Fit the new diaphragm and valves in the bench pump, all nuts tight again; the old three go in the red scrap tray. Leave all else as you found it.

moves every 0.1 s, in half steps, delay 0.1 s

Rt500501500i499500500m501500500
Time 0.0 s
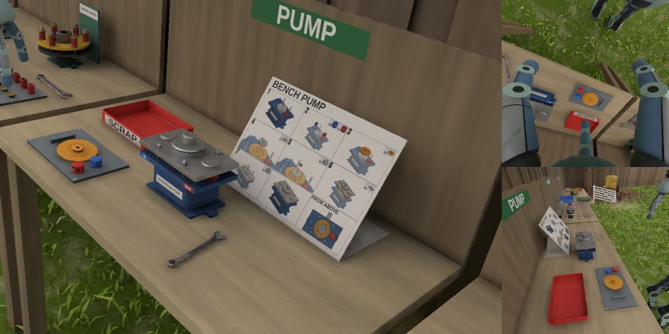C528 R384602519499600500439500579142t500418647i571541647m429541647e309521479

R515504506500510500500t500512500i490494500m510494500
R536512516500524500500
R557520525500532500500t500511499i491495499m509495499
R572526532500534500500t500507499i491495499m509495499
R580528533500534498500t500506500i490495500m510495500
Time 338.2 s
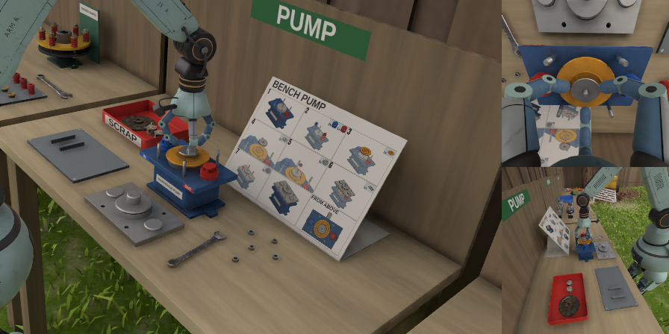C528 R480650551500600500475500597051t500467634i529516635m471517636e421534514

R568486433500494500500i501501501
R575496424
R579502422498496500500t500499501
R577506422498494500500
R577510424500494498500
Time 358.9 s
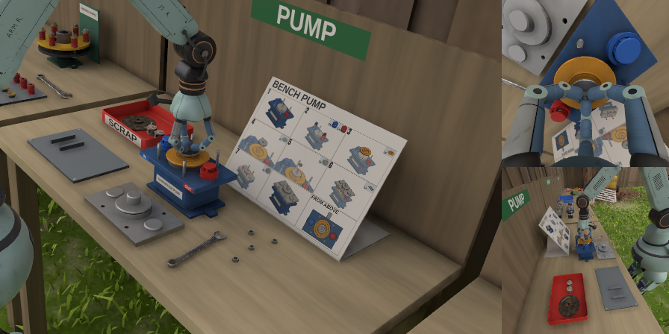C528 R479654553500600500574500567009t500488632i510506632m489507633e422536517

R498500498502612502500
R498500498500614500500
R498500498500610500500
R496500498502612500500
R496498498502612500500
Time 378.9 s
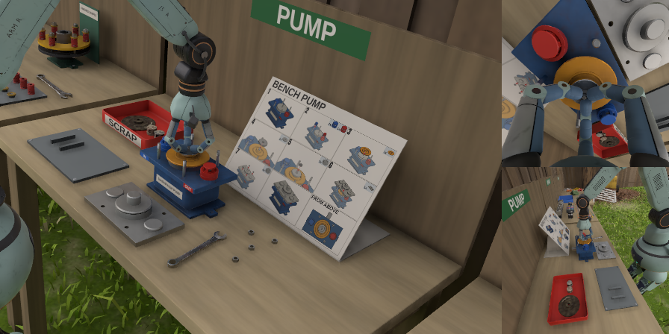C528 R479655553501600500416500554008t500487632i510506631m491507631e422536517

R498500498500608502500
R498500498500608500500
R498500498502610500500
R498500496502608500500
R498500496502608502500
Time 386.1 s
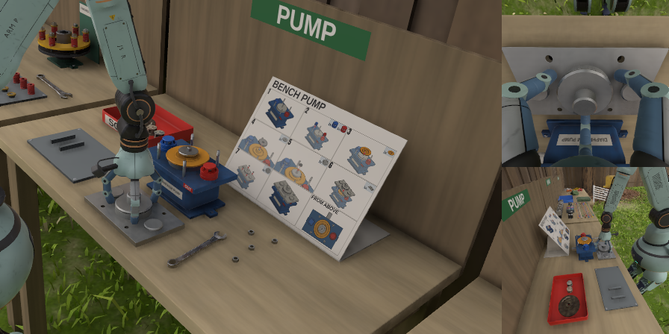C528 R452680527500600500477500597096t500444646i548528646m452528647e423535514

hold
Rt500506500i495497500m503498499
hold
Rm504498500
Rt500505500i495497500m505497500
Rt500504500
Rt500504500i496497500m504497500
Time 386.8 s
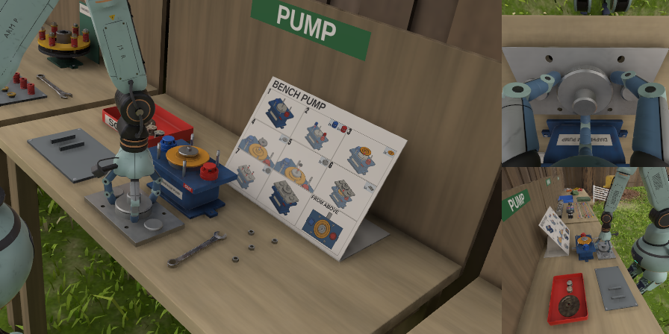C528 R452680527500600500477500597081t500452647i541524646m457525647e423535514

Rt500499500i496497499m500500501
Rt500501500i499500500m501500500
Rt500514498i484491497m517490497
Rt500528493i469482490m534480489
Rt500537488i458476480m544474480
hold
Ri459476481
hold
Rt500534489
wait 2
R500492500
R500482500
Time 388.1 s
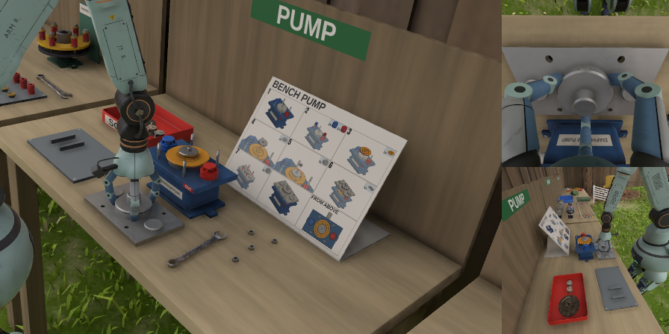C528 R452679527500600500477500597076t500454646i538522646m459524646e423535513

R500466500
R500450500
R500422500
R500402500m542473481
R502390502
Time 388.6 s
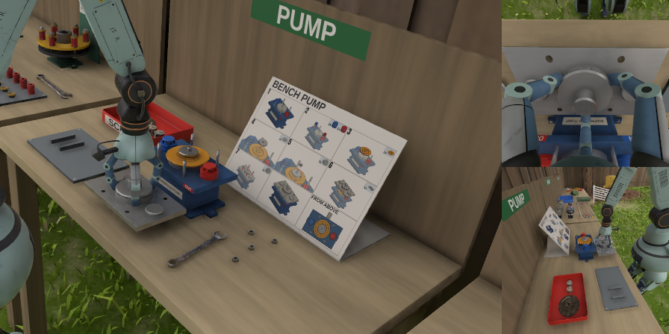C528 R452664527500600500477500597076t500454646i538522646m459524646e410528506

R505386505
R514382512
R522392519
R543420541
R564452561
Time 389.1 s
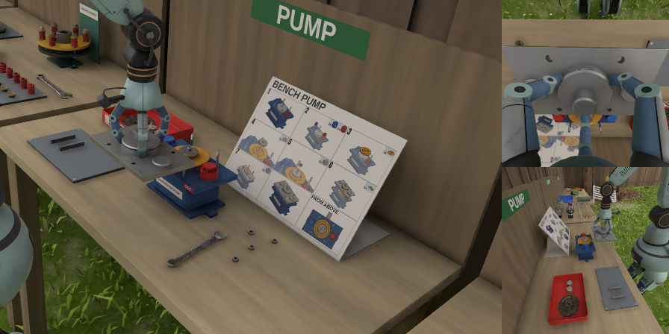C528 R457637532500600500477500597076t500454646i538522646m459524646e395523499

R579478573
R581494573
R573510568
R559520555
R536526534
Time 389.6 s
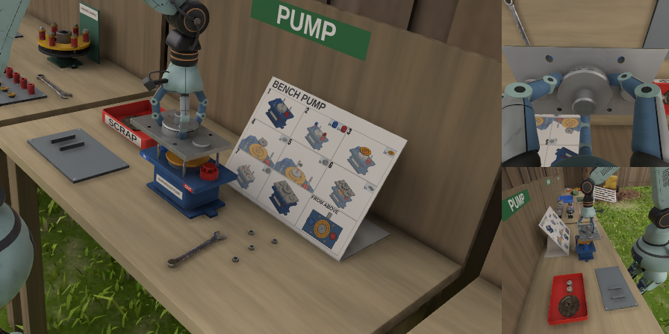C528 R477638551499600499477500597076t500454646i538523646m459524646e414530511

R518528516
R504516503
hold
hold
hold
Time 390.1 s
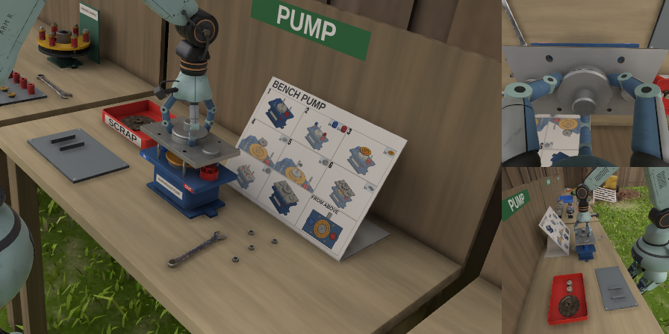C528 R479643553500600500477500597076t500454646i538523646m458524646e417532513

hold
hold
R500498498500496500500
R498502498
R498504498500498498500
R498504500
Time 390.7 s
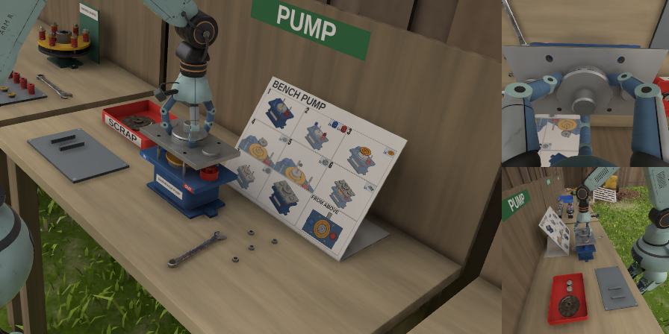C528 R479644553500600500475500597076t500454646i538523646m458524646e417533513

R498506500
R500508500
hold
hold
hold
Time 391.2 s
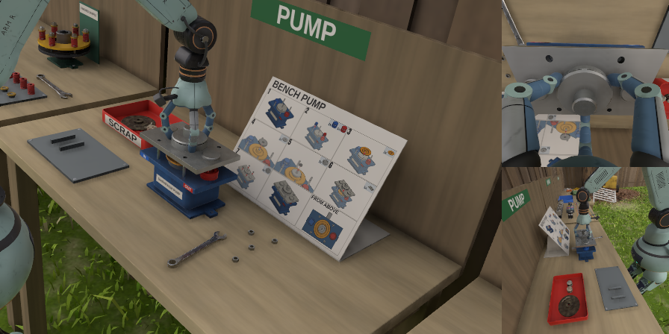C528 R479646553500600500475500597076t500454646i538523646m458524646e418533514

hold
hold
R498494498
hold
hold
Ri461475481m542474480
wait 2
R498500500
R498506500
R498508498
R500508498500498500500
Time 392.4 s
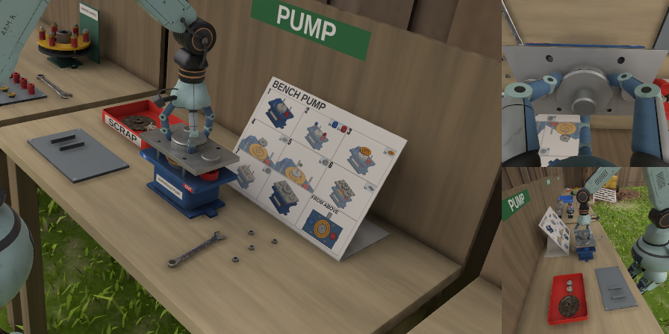C528 R479648553500600500475500597076t500454646i537523646m458523646e419534515

R500508498
R500508498
R498502498500500500500
hold
R498494500
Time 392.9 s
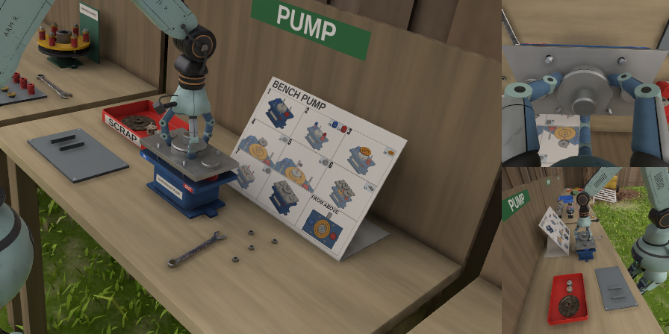C528 R479651553500600500474500597076t500454646i537523646m458523646e420535515

hold
R498500500t500527493i470480488m534480488
Rt500509499i489493498m512493498
Rt500499500i501501500m499500500
R500498498t500497500i503502500m498501500
Rt500495500i504502500m496502500
Rt500493500i507503500m495503500
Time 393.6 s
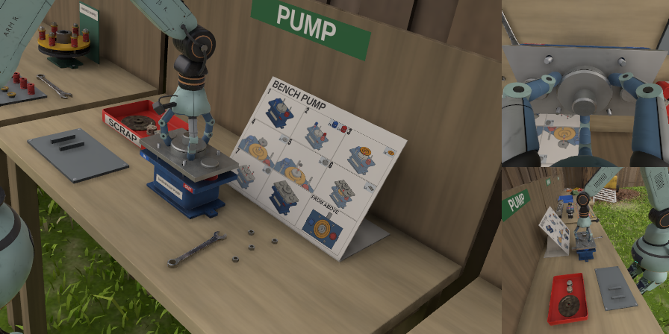C528 R479651553500600500474500597083t500451646i540525646m455525647e420535515

Rt500496500m496503500
Ri504501500m500501500
R500498500t500501500m503499500
R500486500m503499500
R500472500
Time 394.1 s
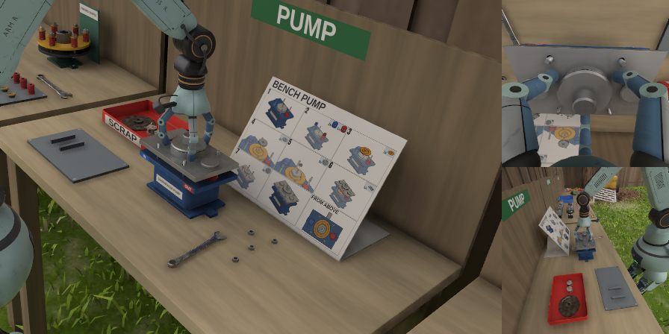C528 R479649552500600500474500597090t500447646i545526646m454526647e420534515

R500464500500502500500
R503460496500506500500
R518458484500508500500
R537456471500510500500
R557468455500512500500
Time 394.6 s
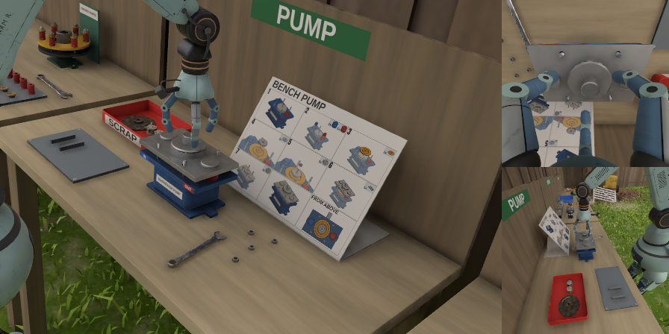C528 R484638548501600500481500598089t500447646i545526646m454526647e417532512

R572484443500512500500
R577500438500512500500
R579510436498512500500
R577522438498512500500
R574536443500512500500
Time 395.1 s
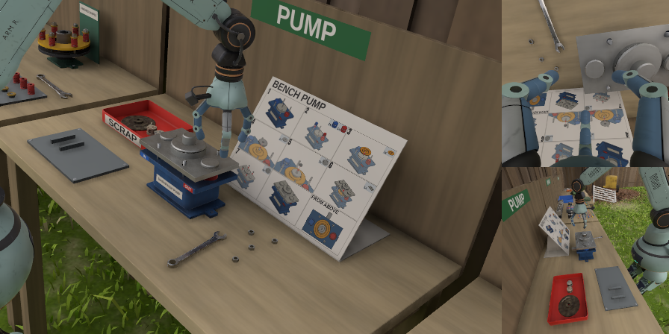C528 R503639533499600500491500600089t500447646i545526646m454526647e429538509

R568550447500510498500
R561564452500510498500
R548576462500512498500
R539586469500512498500
R526590481500512498500
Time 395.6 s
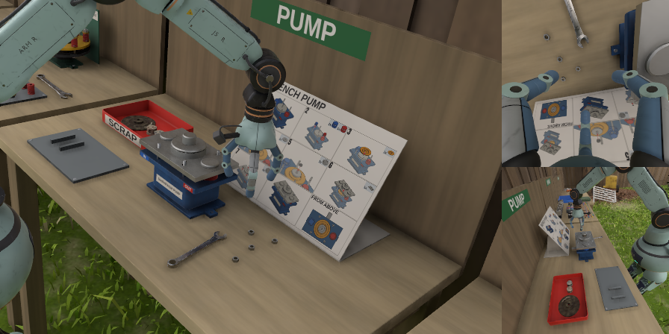C528 R519660521499600500503500600089t500447646i545526646m454526647e445550507

R516590486500512498500
R509572493500512498500
R504554498500510498500
R500530500500506500500
hold
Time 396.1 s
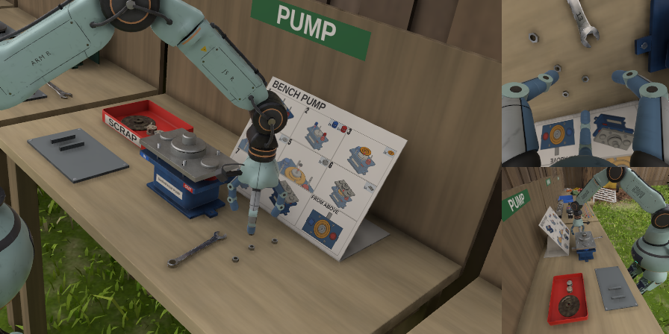C528 R521675520500600500511500599089t500447646i545526646m454526647e453559507

hold
hold
R500504500t500506500i494497500m505497500
R500508500t500512496i489494496m510494496
R500510500t500512495i489494495m510494495
R500512500t500511492i489494490m510494491
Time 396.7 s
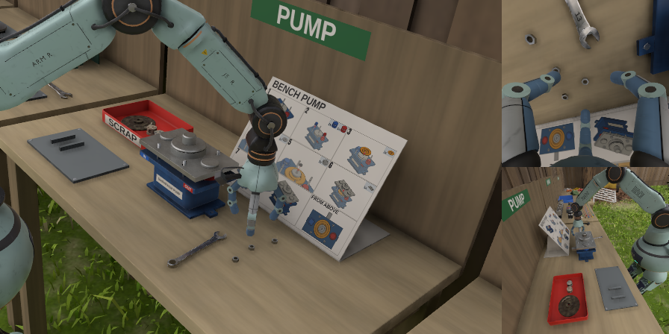C528 R521677520500600500511500599069t500458643i536521643m463521644e453559507

R500514500t500512490i489493489m512493489
R500514500t500512491i490494491m511494491
R500514500i491494496m510494495
R500514500t500504498i492495499m508495498
R500514500t500502500i495497500m505497500
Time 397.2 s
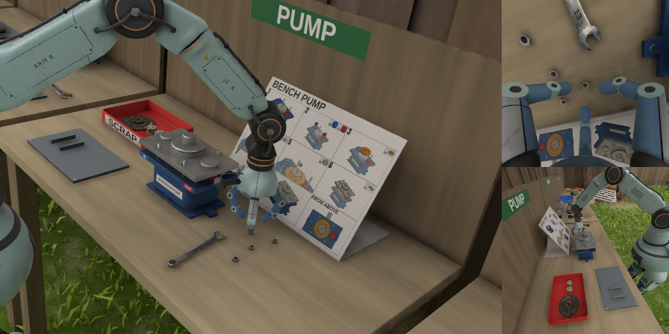C528 R520680520500600500511500599039t500472633i523513633m477513633e455561508

R500512500t500502500i496498500m504498500
R500512500t500505500
R498512500t500504499i498499499m502499499
R498518500t500509496i491495494m509495494
R500522498t500502499i496498498m504498498
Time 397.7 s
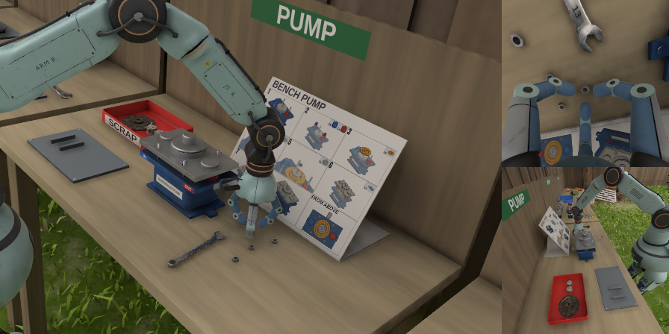C528 R520683520500600500511500599027t500477632i518510632m482511632e456563508

R500520498t500506496i490494494m510494494
R500516500t500499502i504503503m496502503
Rt500499502i505503503m495503503
hold
Rt500498502i504502502
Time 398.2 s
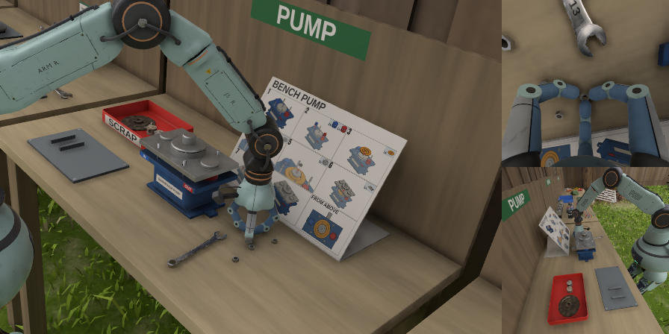C528 R520687520500600500511500599022t500481631i516509631m484509632e457565508

Rt500498502i503501502
Rt500504501i498498501m503498501
Rt500505501i497498501
hold
Rt500504500i496498500m504498500
Rt500504500i496498500m504498500
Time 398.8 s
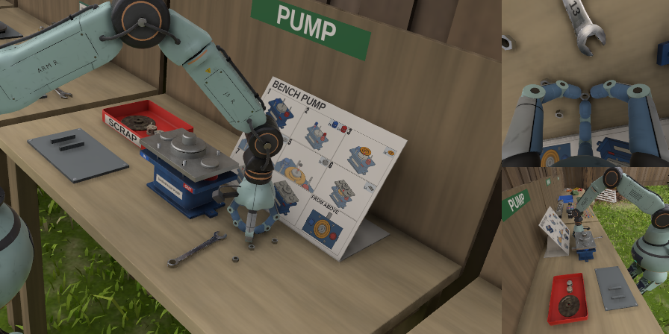C528 R520687520500600500511500599015t500486632i514508632m486508632e457565508

Ri496498500m504498500
Rt500504500i496498500m504498500
Rt500500499i498499498m502499498
Rt500503497i494497495m506496495
Rt500506495i490494492m510494492
hold
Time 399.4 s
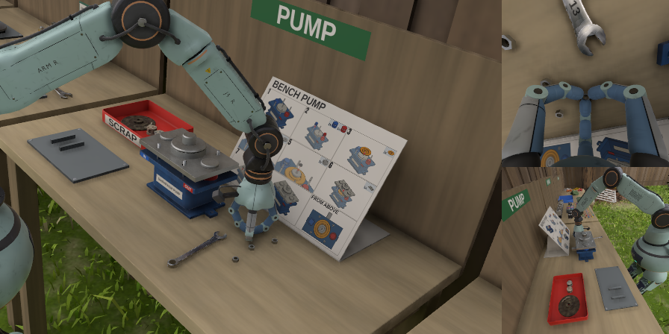C528 R520687520500600500511500599008t500488631i511506631m489506631e457565508

Ri491495494m509495494
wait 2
R500494500
R500486500
R500472500500506500500
R498460500500512500500
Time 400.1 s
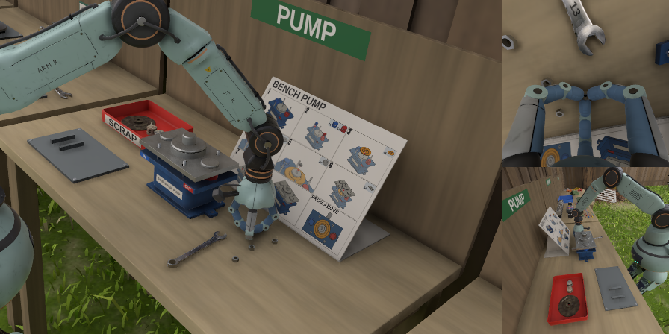C528 R520685520500600500512500599008t500488631i511506631m489506631e456563508

R496440502500514500500
R495420507500514500500
R492406513500516500500
R484400520500516500500
R476402531500514500500
